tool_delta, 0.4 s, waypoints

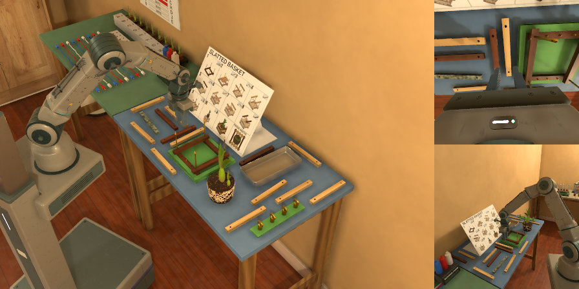R -163 1195 1490, 0 100 0, 63 0 -78, 27. Base. Camera 1298, -1 66 75, 100 2 0

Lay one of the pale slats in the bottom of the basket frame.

R507504586501500502500 B500500500
